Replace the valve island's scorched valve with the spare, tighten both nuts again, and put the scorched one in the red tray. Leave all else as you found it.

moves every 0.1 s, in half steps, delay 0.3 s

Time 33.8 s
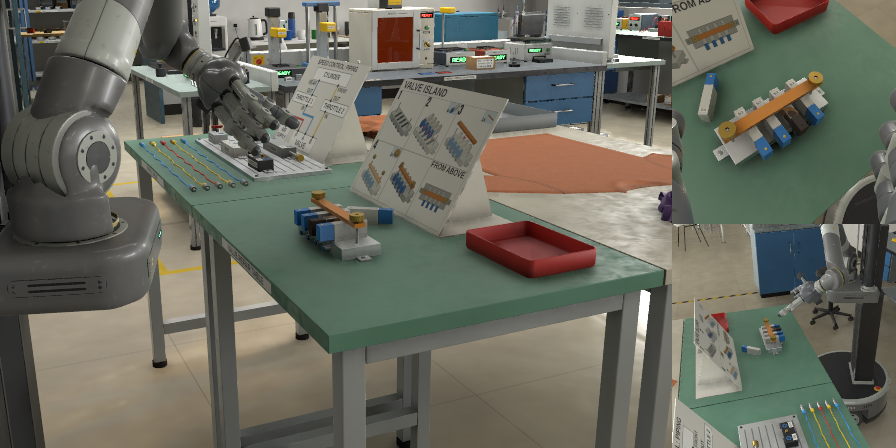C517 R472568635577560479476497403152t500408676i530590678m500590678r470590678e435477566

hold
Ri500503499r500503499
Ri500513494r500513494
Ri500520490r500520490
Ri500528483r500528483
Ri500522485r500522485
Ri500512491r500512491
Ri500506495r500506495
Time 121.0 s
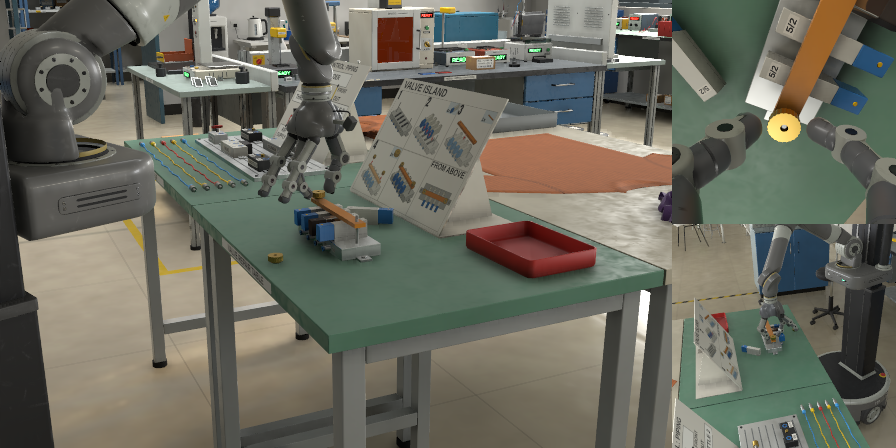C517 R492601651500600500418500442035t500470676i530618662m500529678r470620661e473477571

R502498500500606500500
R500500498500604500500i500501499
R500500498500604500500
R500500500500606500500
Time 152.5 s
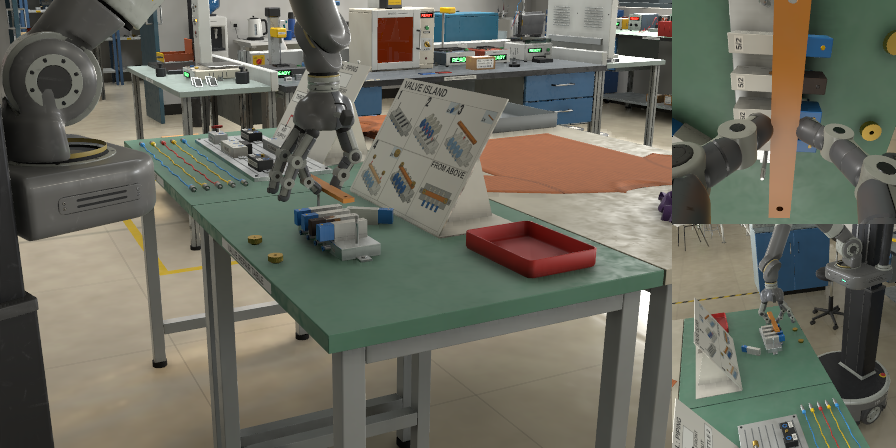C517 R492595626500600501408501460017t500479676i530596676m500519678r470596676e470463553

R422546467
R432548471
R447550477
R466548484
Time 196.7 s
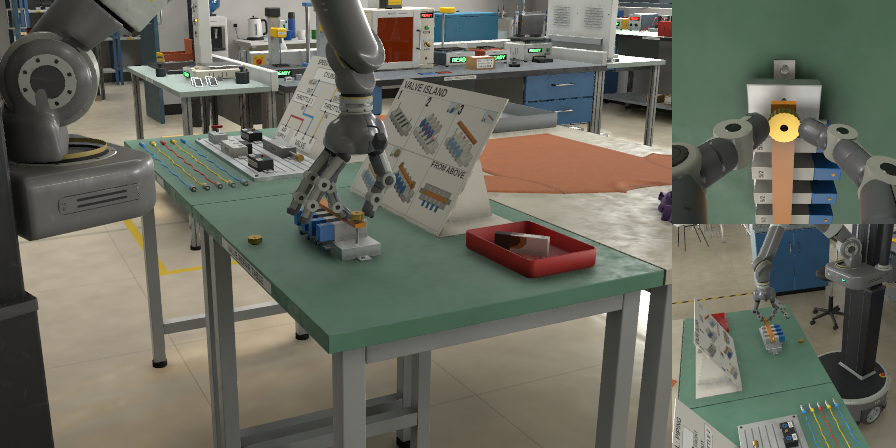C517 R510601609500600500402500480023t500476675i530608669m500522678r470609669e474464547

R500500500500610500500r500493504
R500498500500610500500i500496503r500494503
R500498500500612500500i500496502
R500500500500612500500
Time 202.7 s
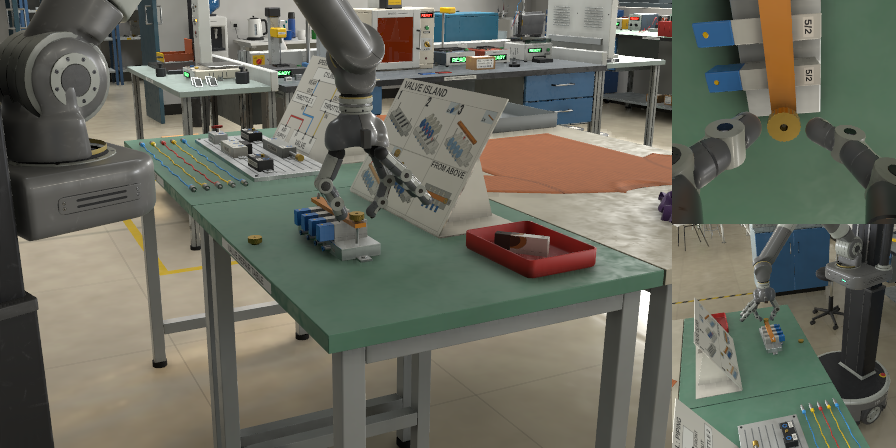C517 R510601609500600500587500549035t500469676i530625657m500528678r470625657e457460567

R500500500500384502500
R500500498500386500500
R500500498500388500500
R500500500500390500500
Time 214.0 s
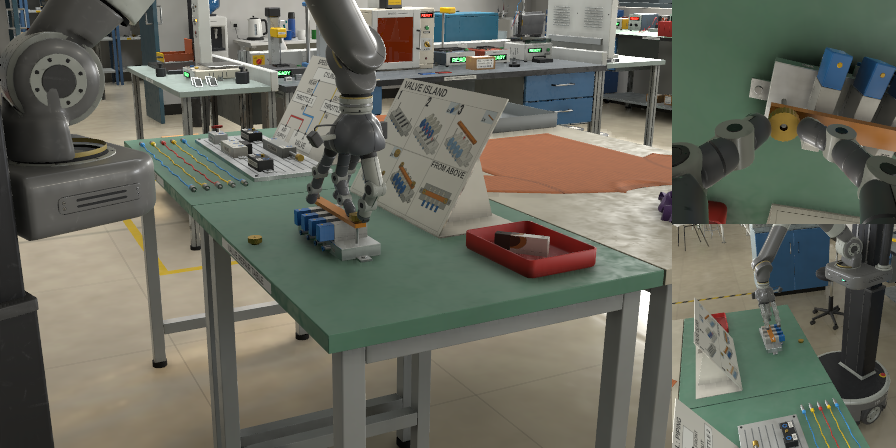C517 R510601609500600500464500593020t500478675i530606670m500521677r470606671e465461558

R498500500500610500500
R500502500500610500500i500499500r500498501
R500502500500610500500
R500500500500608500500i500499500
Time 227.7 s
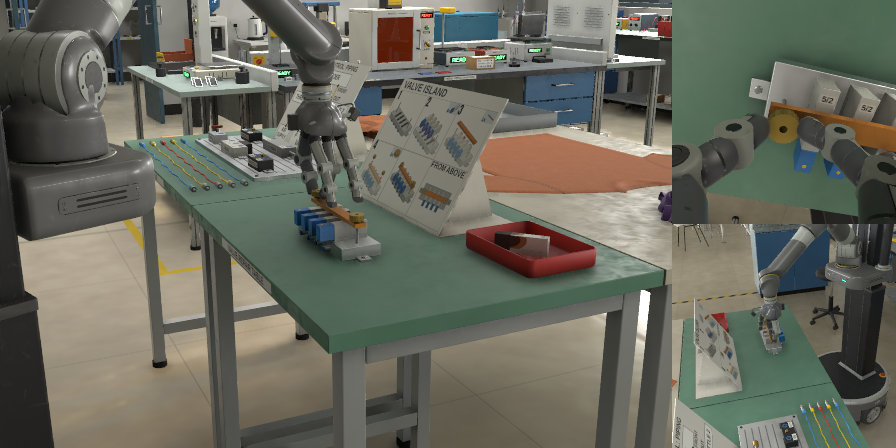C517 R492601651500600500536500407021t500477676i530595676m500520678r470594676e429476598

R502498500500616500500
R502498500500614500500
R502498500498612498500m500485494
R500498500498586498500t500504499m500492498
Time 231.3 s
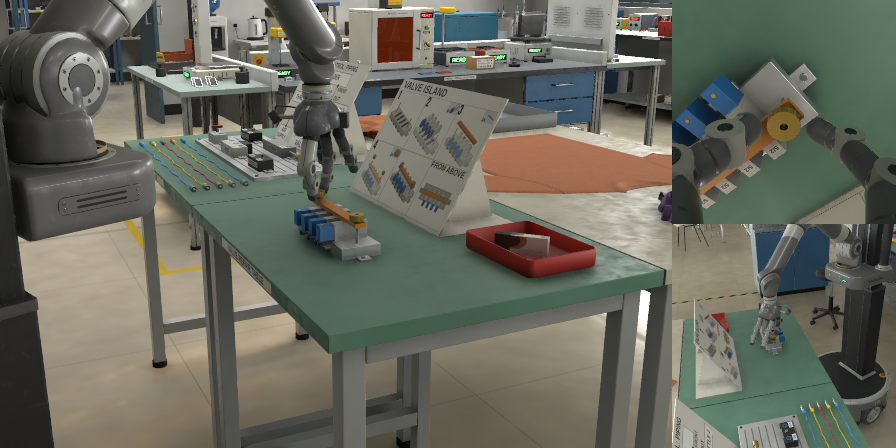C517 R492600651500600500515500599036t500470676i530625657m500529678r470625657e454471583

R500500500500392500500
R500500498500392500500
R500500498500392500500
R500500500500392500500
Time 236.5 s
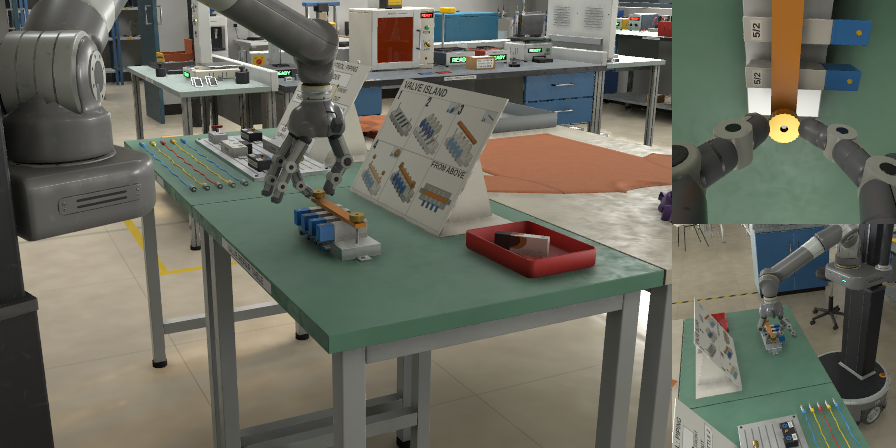C517 R492601651500600500405500469023t500476676i530599675m500522678r470599675e414489609

Rt500497500
R500500500t500498500i500505497m500503500r500504497
R500500500500494500500t500499500i500514491r500513492
R500500500500456500500t500499500i500519487r500515491
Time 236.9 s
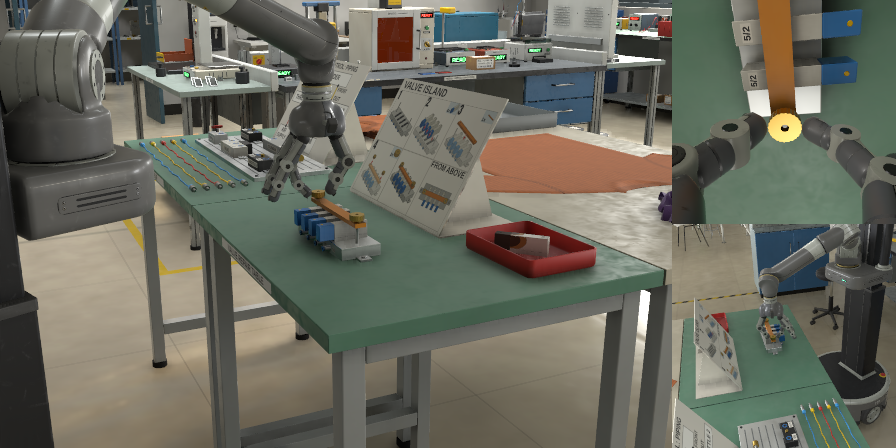C517 R492601651500600500404500471031t500472676i530599675m500526678r470600675e413489609

R500500498500410500500t500499500r500515490
R500498498500388500500t500499500i500512491r500509493
R500498500500384500500i500508494r500509492
R500500500500382500500t500499500r500505496
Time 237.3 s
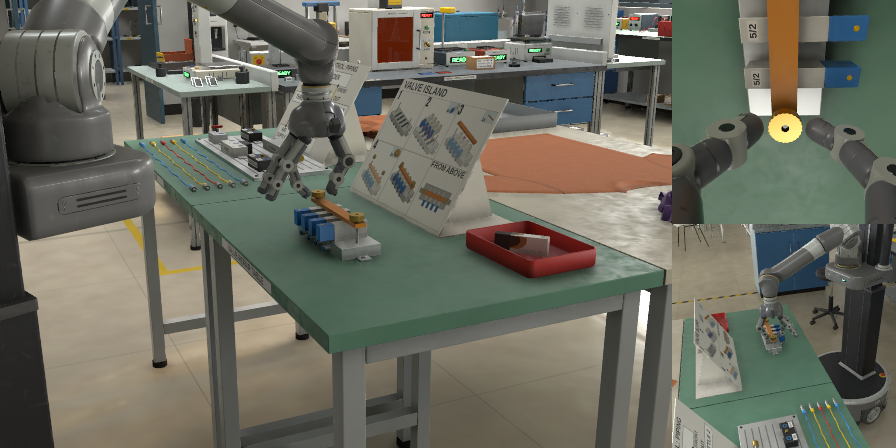C517 R492601651500600500414500449034t500471676i530614665m500528678r470613667e416486607

R500500500500384500500i500502498r500505496
R500498500500384500500r500505496
R500498500500384500500i500501499r500504496
R500500500500384502500i500504497
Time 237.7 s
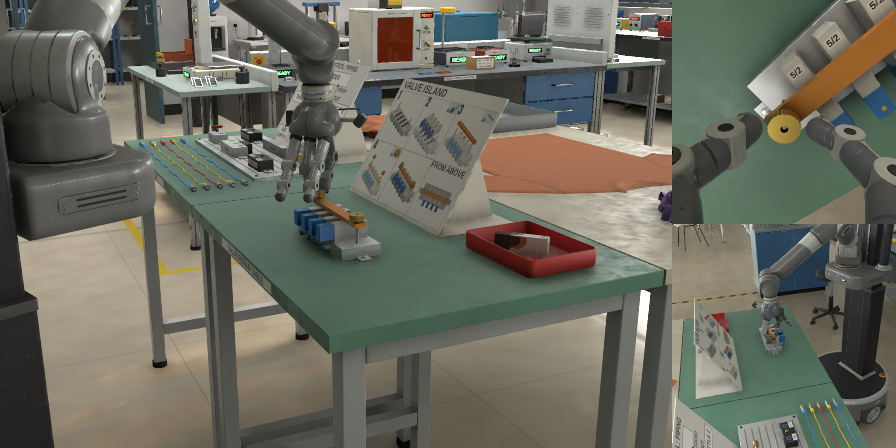C517 R492601651501600500486500401035t500470676i530624658m500528678r470620661e424479602

R500500500500384502500
R500498500500386500500i500502498
R498500498500386500500
R500500500500384502500
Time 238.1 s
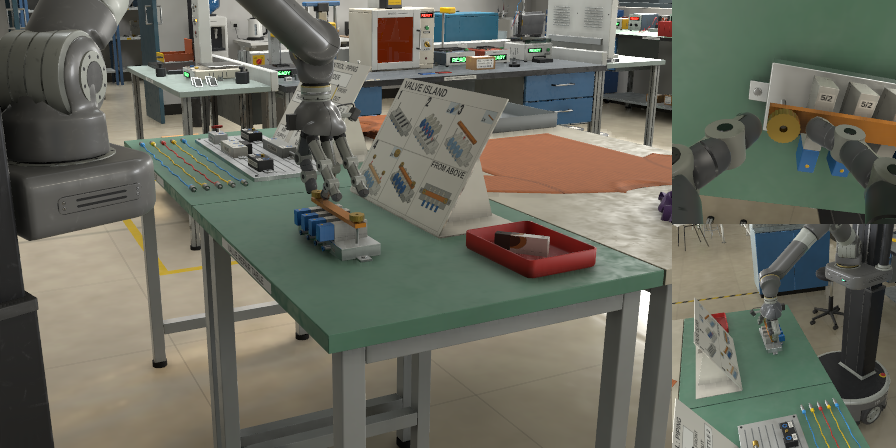C517 R492601651500600500569500428035t500470676i530624658m500528678r470624657e433474596

R502500498500384502500
R502500498500384500500
R500498500500386500500
R500498500500388502500
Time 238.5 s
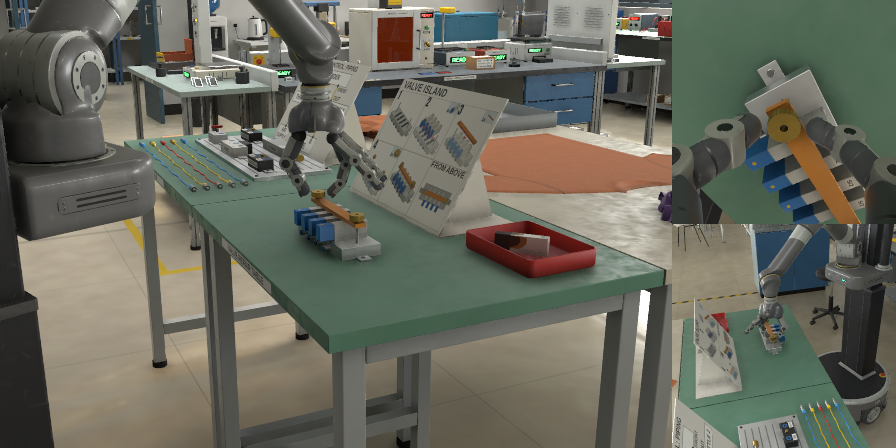C517 R492601651500600500598500520035t500470676i530625657m500528678r470625657e441472591

R500500500500388502500
R500500500500390500500
R500500500500390500500
R500500500500390502500
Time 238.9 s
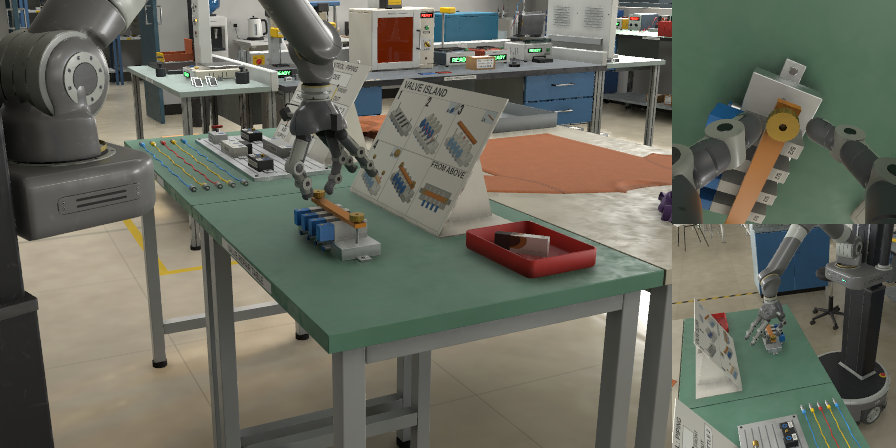C517 R492601651500600500556500583035t500470676i530625657m500528678r470625657e449471586

R500500498500390502500
R500500498500390500500
R498500500500390500500
R500500500500392500500
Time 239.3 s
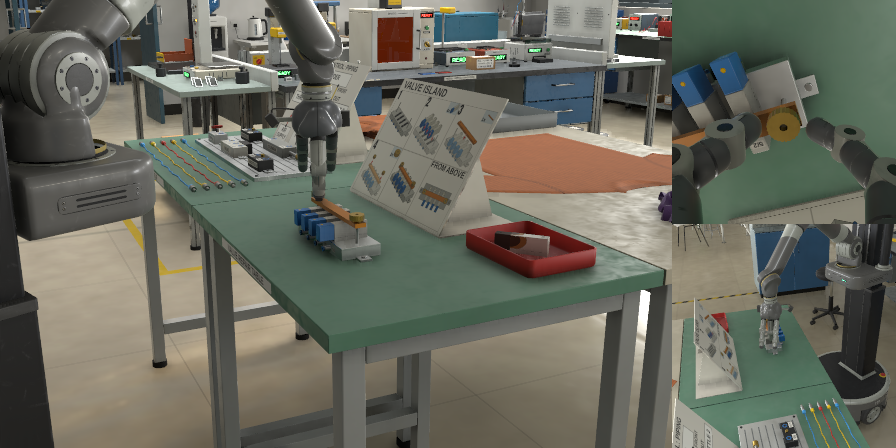C517 R492601651500600500474500597035t500470676i530625657m500528678r470625657e457472581

R502500500500394500500
R500500500500394500500
R500500500500396500500
R500500500500396500500
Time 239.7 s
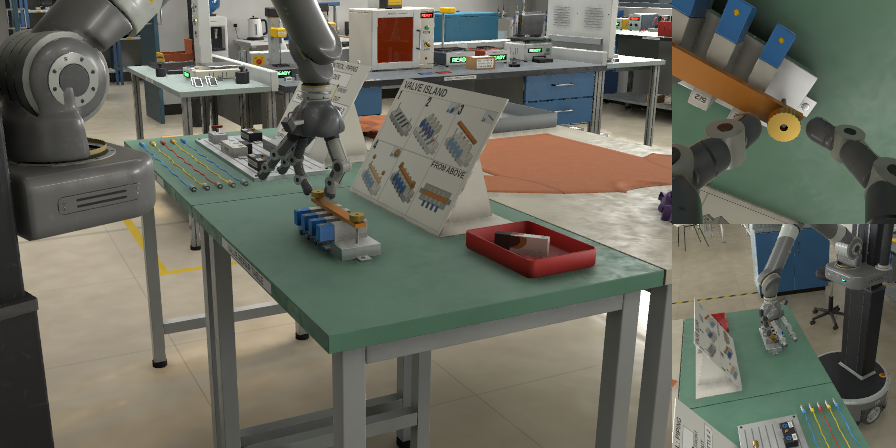C517 R492601651500600500411500545035t500470676i530625657m500528678r470625657e463473577

R500500500500394500500
R500502500500400500500t500503500m500496500e534518479
R500500500500432500500t500511500m500487500
R500500500500468500500t500512500
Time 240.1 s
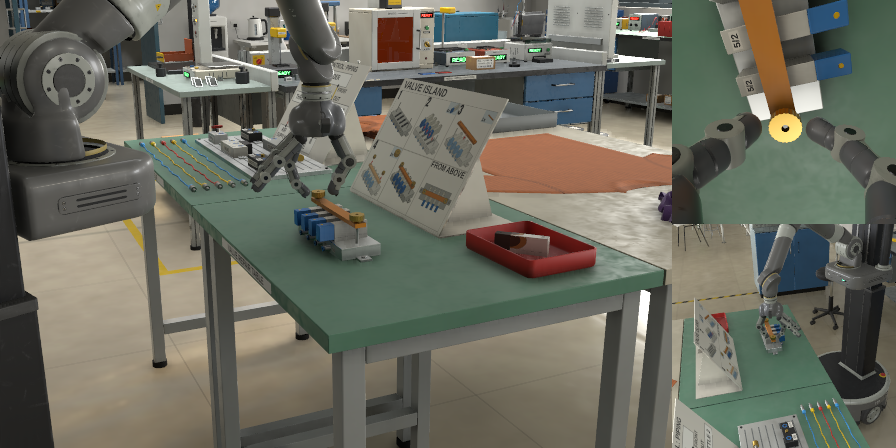C517 R492601651500600500410500456035t500470676i530625657m500528678r470625657e469475573

R498500502500488500500t500505500m500498499
Rt500499499i500498502m500496497r500498502
Rt500502498i500493506m500489495r500493506
Rt500505497m500485494r500493506
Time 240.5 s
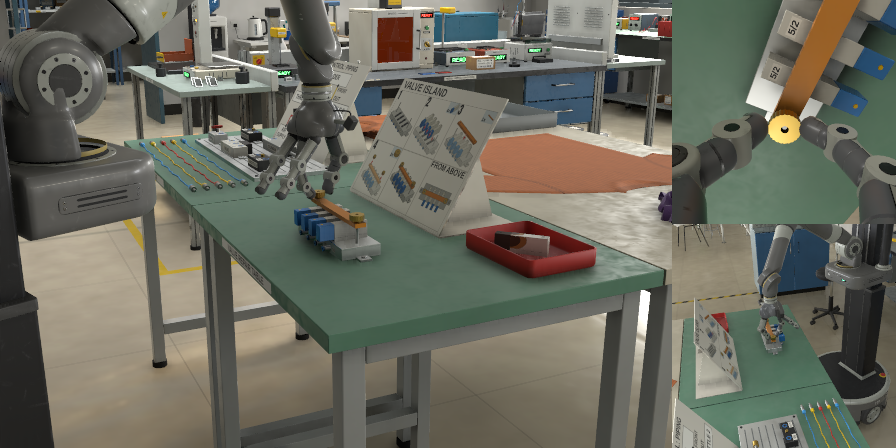C517 R492601651501600500430500428022t500477676i530625657m500522680r470625657e472477571

R500498500500506500500t500506497i500493506r500492506
R502498500500540500500t500508497i500492506m500485495r500492506
R502498502500580500500i500492506r500492506
R500498502500600500500i500492506r500492505
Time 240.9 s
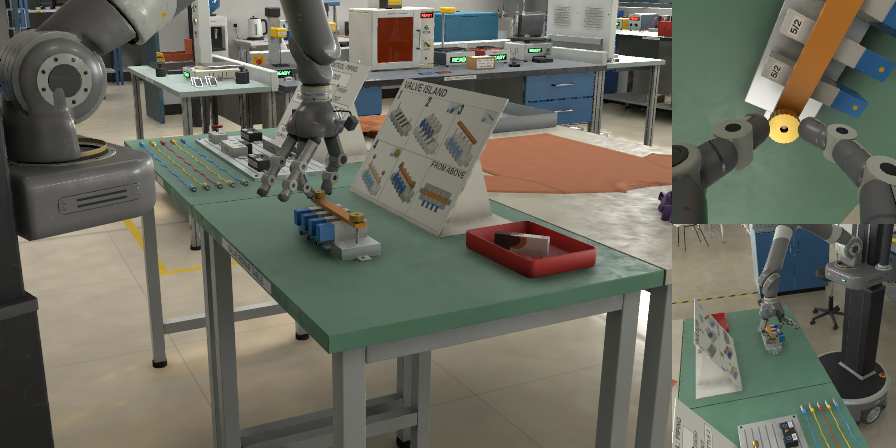C517 R492601651500600500430500429021t500476675i530619662m500521678r470619662e472477571

R500498500500604500500i500492505r500492505
R502498500500606500500r500492505
R502498500500606500500i500497502r500492505
R502498500500606500500i500496502r500492505
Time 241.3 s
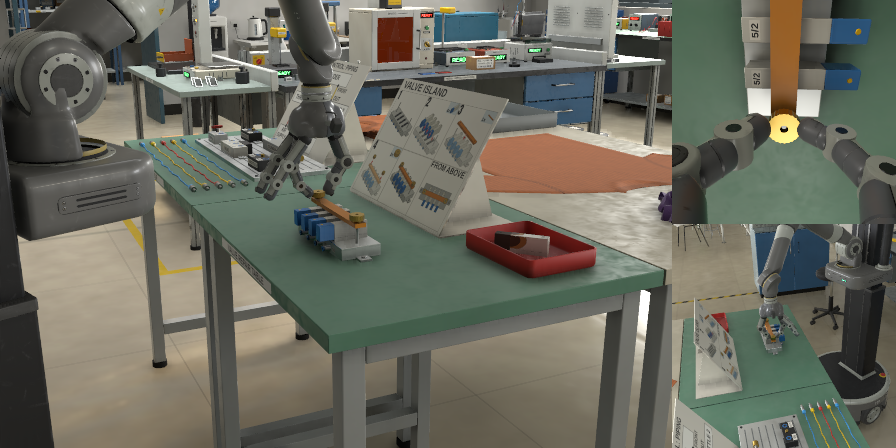C517 R492601651500600499402500481021t500477675i530611668m500521678r470609669e468475574

R502498500500606500500e480492511
R502498500500606498500
R502498500500608498500i500497502
R502498500500610500500i500496502
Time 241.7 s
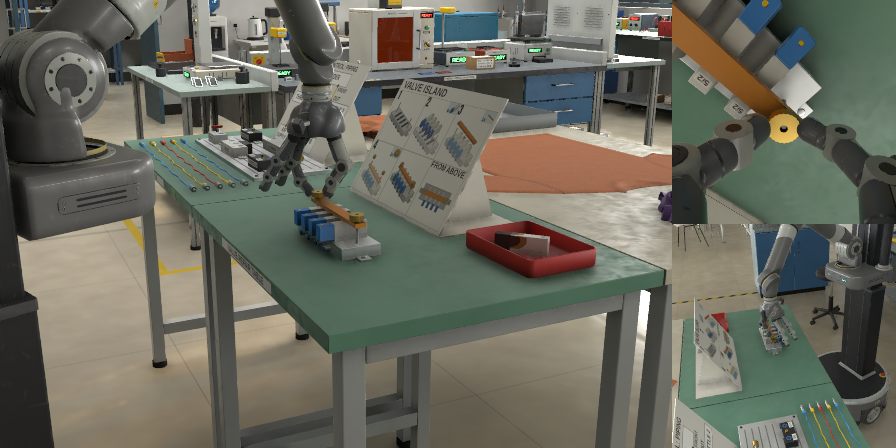C517 R492601651499600500419500559021t500477675i530604672m500521678r470600674e463473578

R502498498500610500500
R502498498500610500500i500499500
R502498498500610500500i500499500
R502498498500612500500i500498501
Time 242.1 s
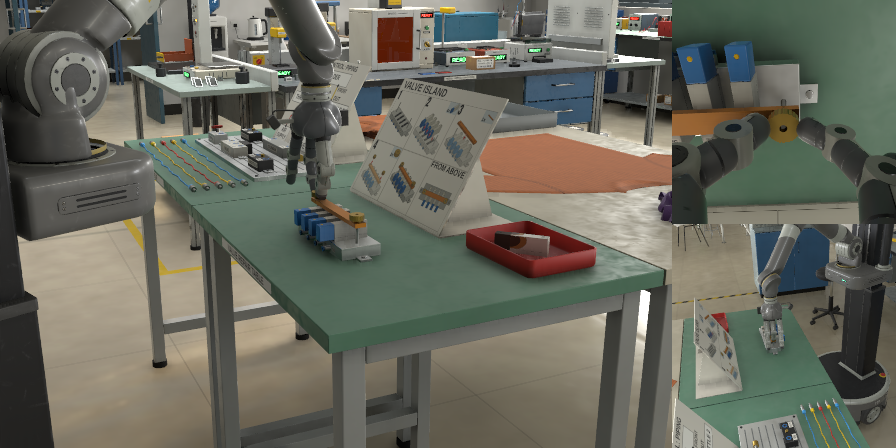C517 R492601651500600500500500600021t500477675i530598675m500520678r470598676e456472582

R500498498500610500500
R500498498500610498500i500497501m500487495
R500500498500612498500
R500500498500614500500
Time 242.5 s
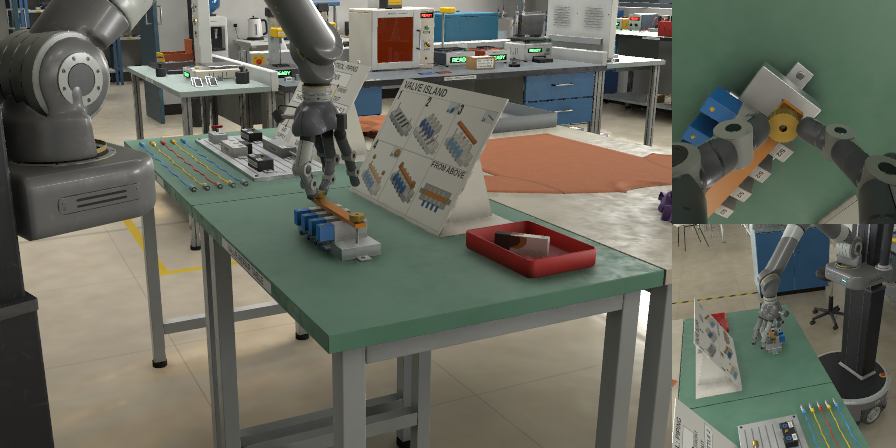C517 R492601651499600500568500573020t500477675i530597675m500520678r470598676e449471586

R500498500500616500500
R500498500500616500500
R500500500500616500500
R500500500500616500500
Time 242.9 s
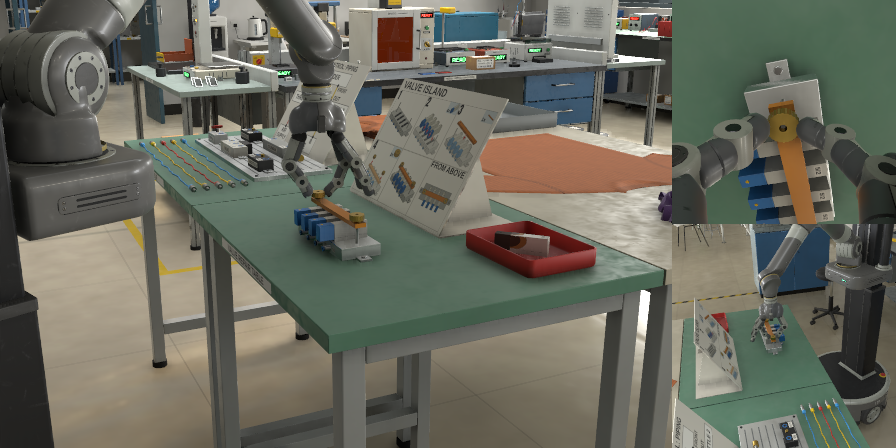C517 R492601651500600500600500495020t500476675i530595676m500520678r470598676e442472591

R500498500500616498500
R500498500498616498500
R500500500498616500500
R500500500500616500500
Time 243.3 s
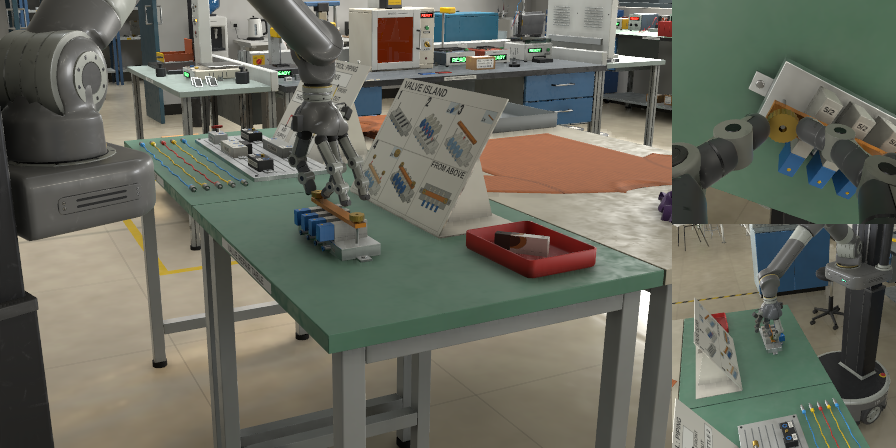C517 R492601651500600500548500412020t500477675i530595676m500520678r470598676e433474596

R500500500500616498500
R500500500500616498500
R500500502500616500500
R502500502500616500500m500487496
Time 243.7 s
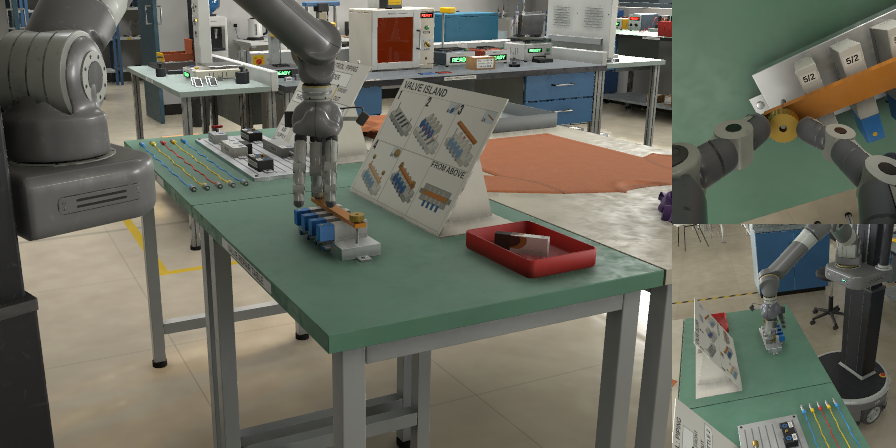C517 R492601651500600500461500408020t500477675i530595676m500520678r470598676e424479602

R502500500498588500500t500503499m500494498
R500500500500546500500t500499500m500499500
R502502500500516500500t500498500m500501499e491512507
Rt500496500m500502499
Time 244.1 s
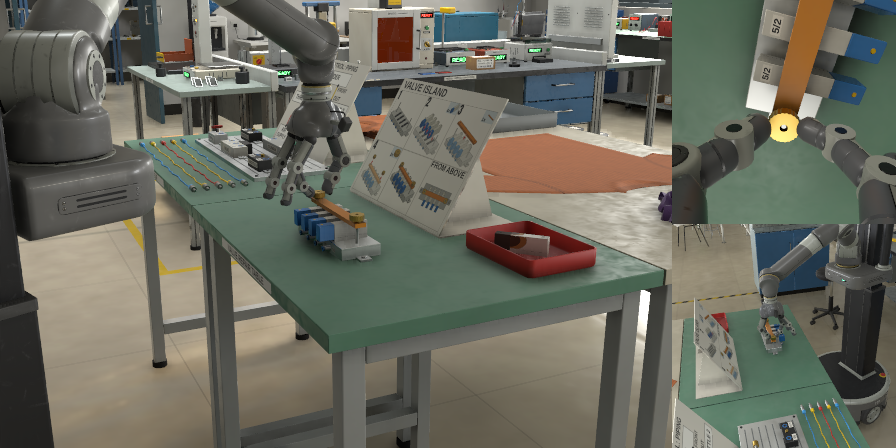C517 R492601651500600500409500459020t500478675i530595676m500521678r470598676e416485607

Rt500495500m500503499
R500500500m500503500
Rt500498500
R498500500500468500500t500499500i500507497m500503500r500506497
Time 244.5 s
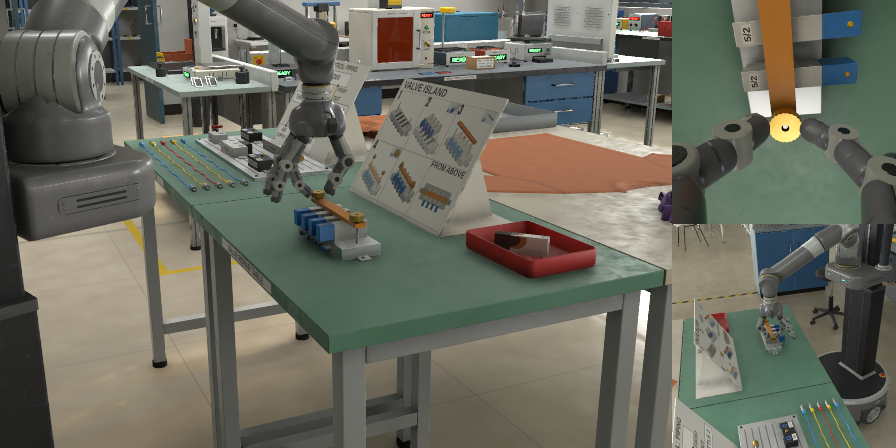C517 R492601651500600500404500472025t500475675i530595676m500524678r470598676e415487608

R498500500500420500500t500498501i500517491r500515491
R502500498500392500500i500517491r500519487
R502500498500384500500t500498501i500516489r500517488
R500500500500384500500i500513490r500513490
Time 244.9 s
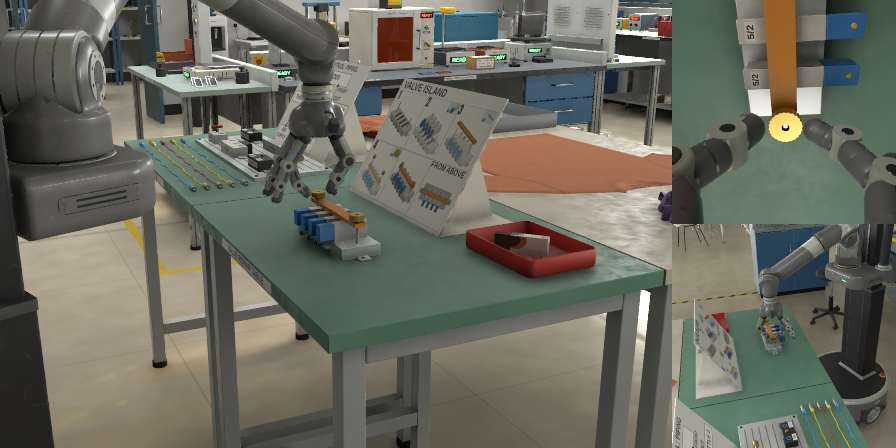C517 R492601651500600500416500445032t500472675i530602673m500527678r470604673e418484606

R498498500500384500500i500511491r500508493
R500498500500384502500t500499500i500508494
R500498500500384502500r500502498
R502500500500384500500i500502498
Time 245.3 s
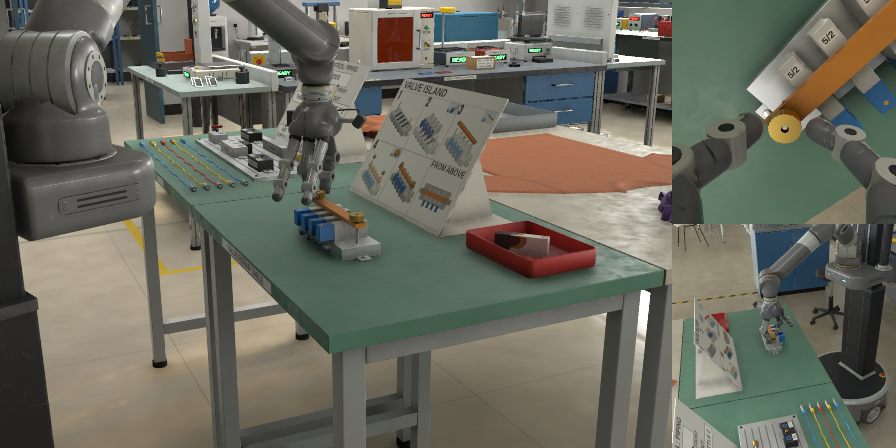C517 R492601651501600500479500402034t500471676i530618662m500528678r470621660e426478601

R500500498500384500500r500501499
R500500498500384502500
R500498500500386502500
R500498500502386500500
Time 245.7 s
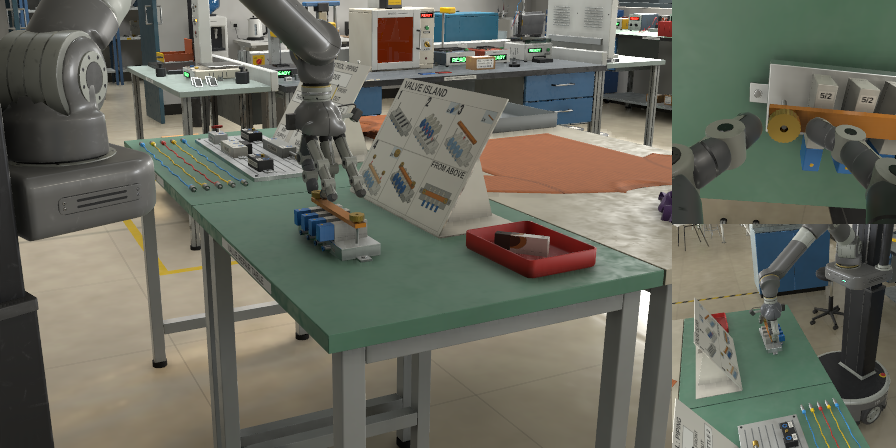C517 R492601651501600500564499423035t500470676i530624658m500528678r470624657e435474595

R498500500502384500500
R500500498500386500500
R502500500500388502500
R500500500500390502500
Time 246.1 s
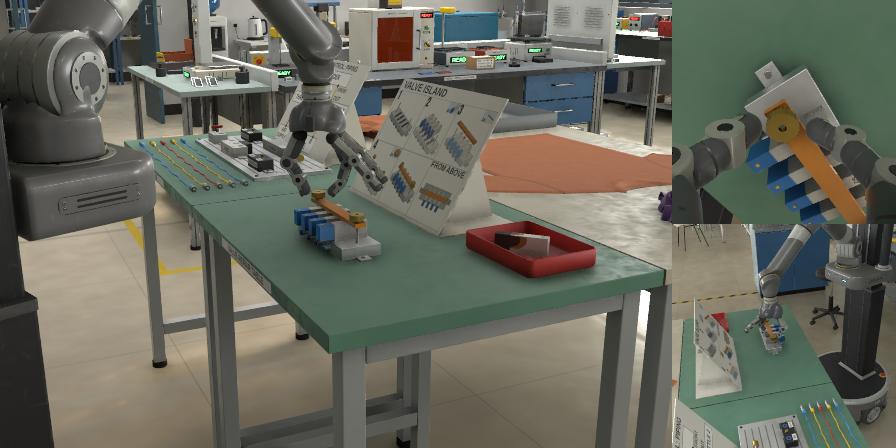C517 R492601651500600500600500502035t500470676i530625657m500528678r470624657e443471590

R500500498500392500500
R500500500500390500500
R500500500500390500500
R500500500500390500500
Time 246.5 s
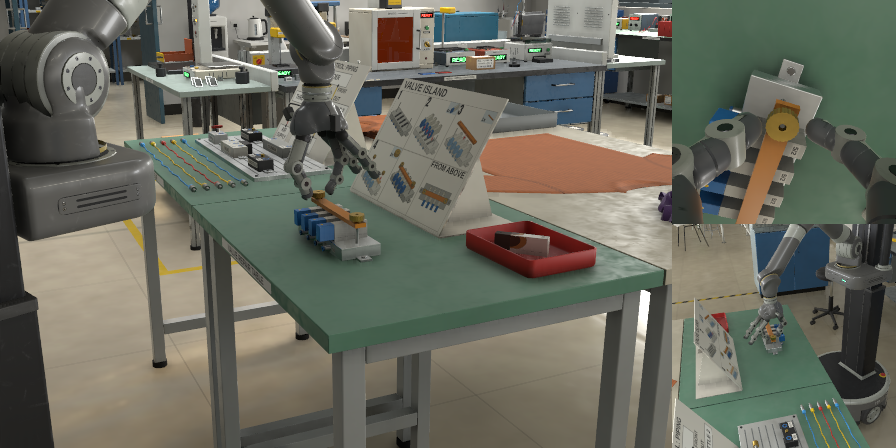C517 R492601651500600500563500578035t500470676i530625657m500528678r470624657e451471585

R500500498500390500500
R500500500500390500500
R500500500500392500500
R500500500500396500500
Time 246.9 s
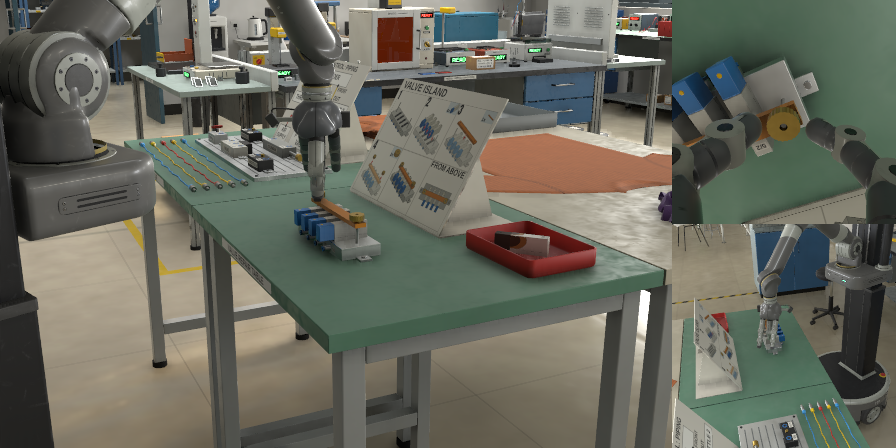C517 R492601651500600500483500598035t500470676i530625657m500528678r470624657e458472580

R500500500500396500500
R502500500500394500500
R502500500500396500500
R500500500500396500500
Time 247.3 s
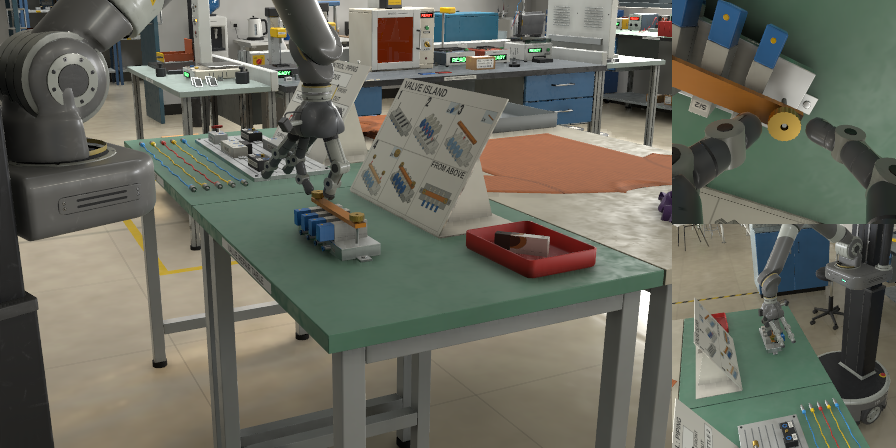C517 R492601651500600500416500554035t500470676i530625657m500528678r470624657e464474576

R498500500500394500500
R498500500500394500500e538522476
R500500498500414500500t500507500m500494500e548530469
R502500498500452500500t500512500m500489500
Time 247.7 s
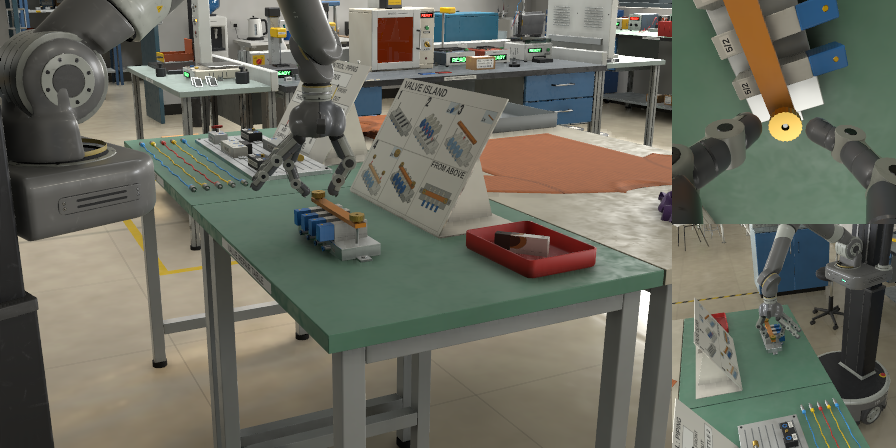C517 R492601651500600500403500475035t500470676i530625657m500528678r470624657e470476573

R500500500500480500500m500489500
Rt500500499m500499500
Rt500502498i500497503m500495497r500497503
Rt500506497i500493506m500489495r500494505
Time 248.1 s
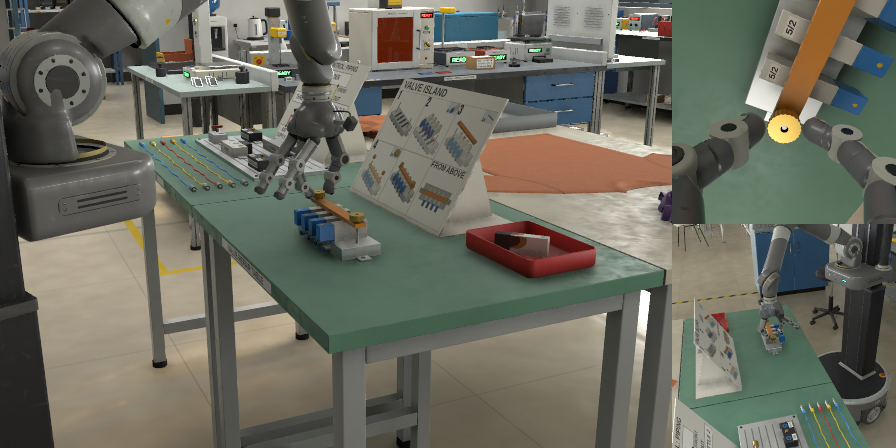C517 R492601651500600500429500429024t500476676i530625657m500523678r470624657e476480569

Rt500508497i500493506m500487495r500493506
Ri500492506r500492506
R500500502500506500500t500509497i500492506m500487496r500492506
R500500502500540500500i500492506r500492506
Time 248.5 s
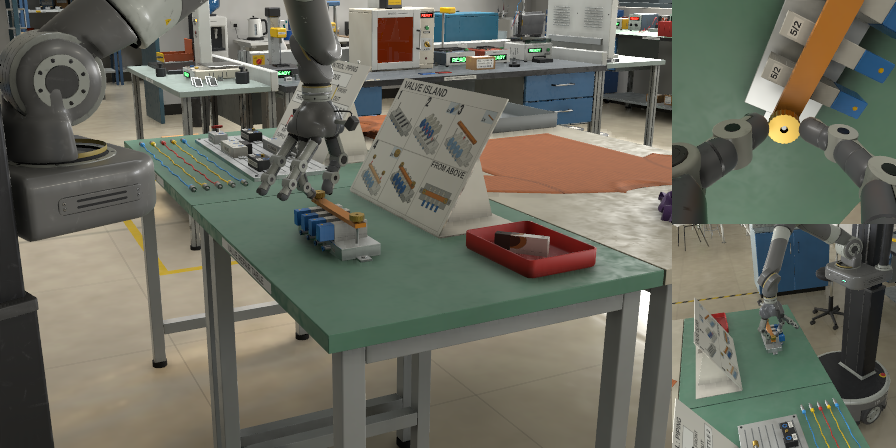C517 R492601651500600500430500428023t500476675i530621660m500522677r470621660e476480569

R500498502500578500500i500492505r500492505e475482518
R500498502500598500500i500492505r500492505
R500500502500602500500i500492505r500492505
R500500502500604500500i500492505r500492505
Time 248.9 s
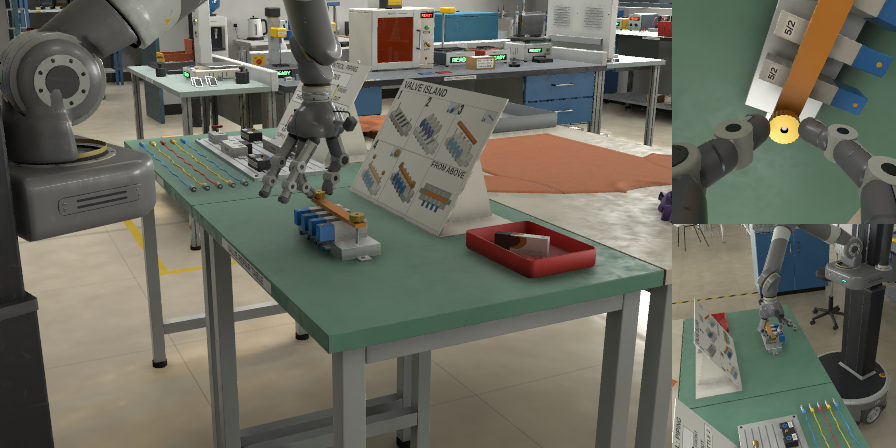C517 R492601651500600500417500445022t500477675i530611667m500522677r470611667e473478570

R500500502500604500500i500492504r500492504
R502500502500606500500r500493503
R502500502500606500500
R502500502500606498500i500496501r500497502
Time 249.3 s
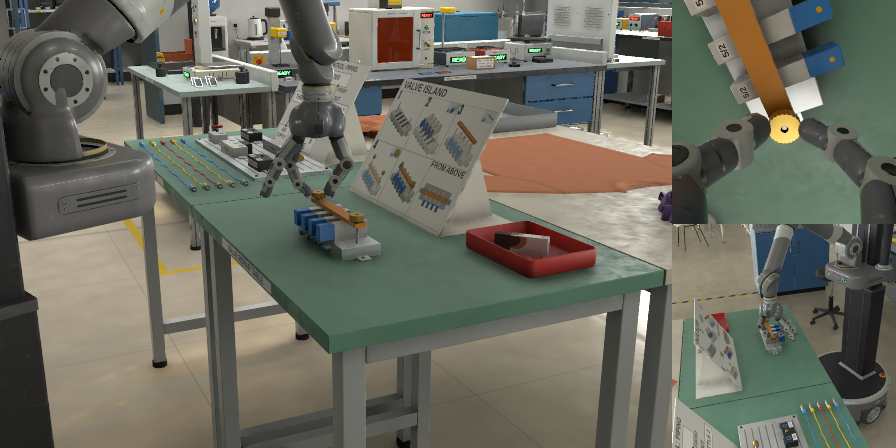C517 R492601651500600500404500529022t500477675i530600674m500522677r470600674e468475574

R502500502500606498500
R504500503500606500500
R504500501500608500500
R504500501500612500500
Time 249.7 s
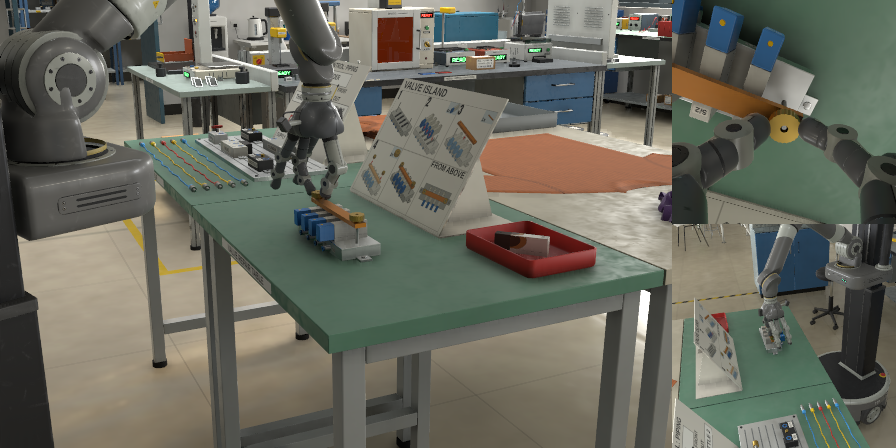C517 R491601651500600500447500585022t500477675i530595676m500522677r470596676e462473578

R504500501500612500500
R504500499500612498500
R504500499500612498500
R504500499500612500500
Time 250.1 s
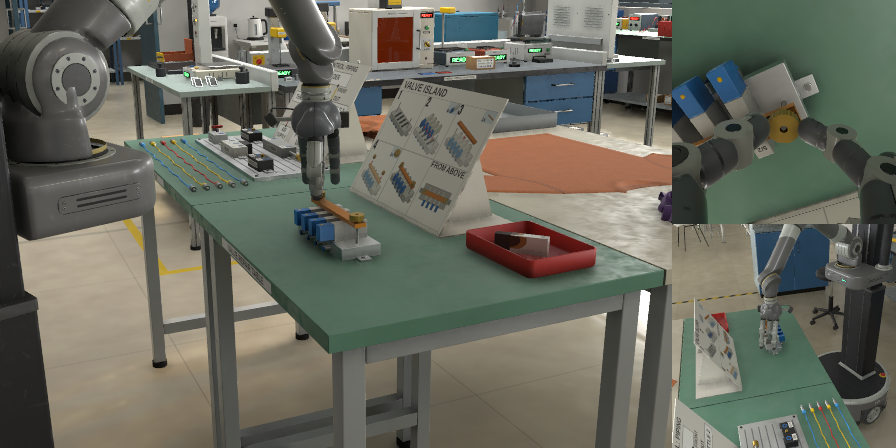C517 R491601651499600500528500596021t500477675i530594676m500521677r470595677e456472582

R502500498500610500500
R503500496500610498500
R503498496500612498500
R501500496500614500500
